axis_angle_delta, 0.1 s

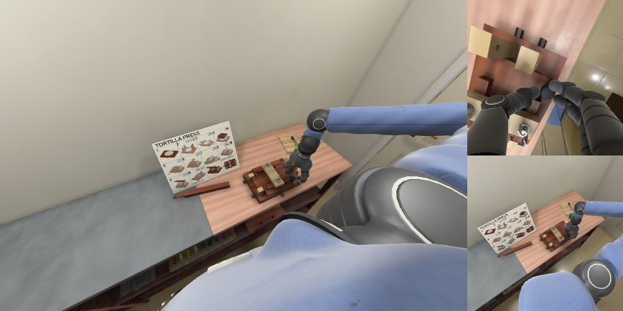R 373 -567 978, -1 -1 -100, -97 -24 1, 21, tips 0 -21 176, 15 16 176, -15 28 179. Base. Head -30 49. Camera 121 -51 1702, 57 -32 -75, -50 -87 -1

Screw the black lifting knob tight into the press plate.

position: -0.1 0.4 -0.2; rotation: 0.03 0.01 1.00 12.0; gripper: 3.1; thumb: 0.0 -0.5 0.1; index: 0.0 1.2 0.2; middle: 0.0 -0.2 -0.1
base: 0.0 0.0 0.0
